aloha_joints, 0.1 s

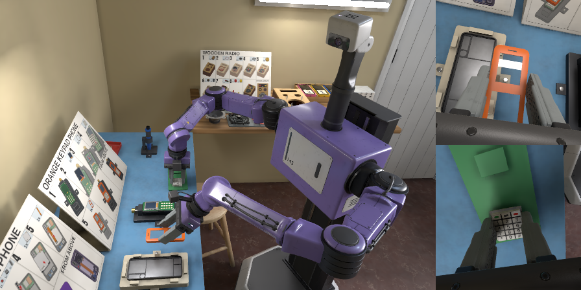R joints 72 71 105 114 48 110 122, 455 -307 29, 0 0 -100, -91 42 0, 34. L joints 94 24 84 95 38 69 41, 615 -22 107, 63 -27 -73, -39 -92 1, 47. Torso joints 655. Base. Camera 829 585 848, -43 -71 -56, -87 48 7
[1.639, 0.426, 1.465, 1.662, 0.670, 1.200, 0.707, 0.50, 1.252, 1.239, 1.831, 1.992, 0.844, 1.914, 2.132, 0.36, 0.655, 0.000, 0.000, 0.000]

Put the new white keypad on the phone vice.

[1.639, 0.426, 1.465, 1.662, 0.671, 1.200, 0.707, 0.40, 1.267, 1.240, 1.834, 1.994, 0.846, 1.933, 2.122, 0.33, 0.655, 0.000, 0.000, 0.000]
